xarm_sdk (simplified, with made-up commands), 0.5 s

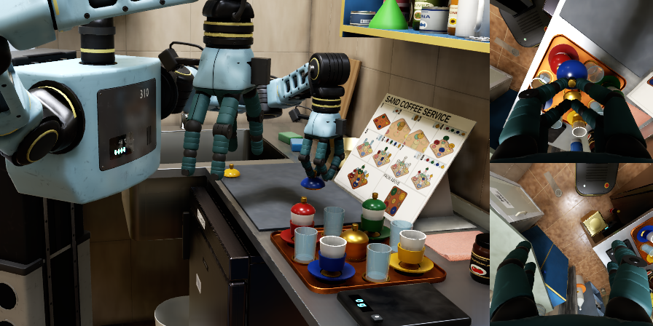R 423 -266 334, 0 0 -100, 0 100 0, 112, tips 19 -66 131, 19 66 131, -19 66 131, -19 -66 131. L 417 275 168, -1 0 -100, 36 93 -1, 7, tips 18 13 130, 19 -11 131, -19 -6 130, -19 6 130. Base. Camera 709 -939 526, -35 90 -27, 93 37 3
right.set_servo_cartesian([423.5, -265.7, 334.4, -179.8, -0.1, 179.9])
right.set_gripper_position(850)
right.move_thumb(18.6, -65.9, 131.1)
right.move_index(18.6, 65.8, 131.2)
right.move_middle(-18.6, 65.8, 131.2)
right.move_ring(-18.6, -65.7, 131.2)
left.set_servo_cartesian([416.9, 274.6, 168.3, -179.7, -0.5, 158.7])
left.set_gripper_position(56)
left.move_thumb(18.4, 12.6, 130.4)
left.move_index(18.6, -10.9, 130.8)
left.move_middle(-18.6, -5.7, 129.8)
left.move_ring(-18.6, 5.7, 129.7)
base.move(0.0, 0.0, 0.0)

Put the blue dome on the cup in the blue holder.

right.set_servo_cartesian([423.1, -266.4, 334.2, -179.9, -0.2, 179.9])
right.move_thumb(18.6, -65.8, 131.2)
right.move_index(18.6, 65.7, 131.2)
right.move_middle(-18.6, 65.7, 131.2)
left.set_servo_cartesian([485.5, 153.7, 166.8, -180.0, -0.1, 158.6])
left.set_gripper_position(0)
left.move_thumb(18.5, 4.0, 127.0)
left.move_index(18.6, 2.6, 124.9)
left.move_middle(-18.6, 4.3, 124.5)
left.move_ring(-18.6, -4.2, 124.5)
base.move(0.1, 0.0, 0.0)
